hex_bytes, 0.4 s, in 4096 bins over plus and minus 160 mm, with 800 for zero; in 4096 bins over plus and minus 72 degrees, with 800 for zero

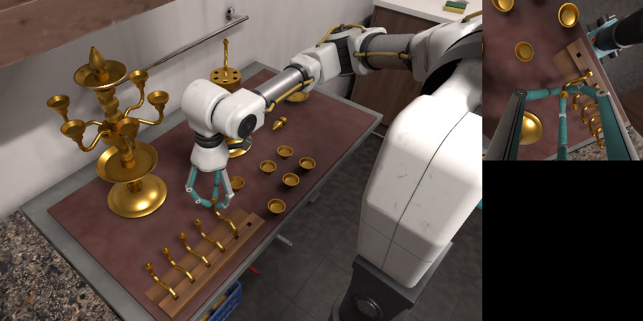R -63 692 553, 0 100 0, -21 -1 -98, 8, tips 0 -9 198, 11 6 199, -9 5 199. Base. Camera 791, 0 70 71, 100 -1 0

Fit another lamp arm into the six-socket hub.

8DF4A85268047F2B85E3180081A7E67D67EA7E78237F07E6800800800
